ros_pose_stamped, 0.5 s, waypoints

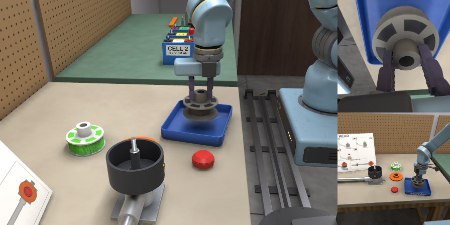R 406 186 94, 0 1 -100, 99 11 1, 30. Camera 382 917 426, 14 -87 -46, -99 -14 -3
pose: {position: {x: 0.4064, y: 0.1856, z: 0.0941}, orientation: {x: -0.667, y: -0.745, z: -0.004, w: 0.001}}
gripper: {position: 0.0305}

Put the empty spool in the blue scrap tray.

pose: {position: {x: 0.3988, y: 0.1959, z: 0.0597}, orientation: {x: -0.667, y: -0.745, z: -0.005, w: 0.001}}
gripper: {position: 0.0000}
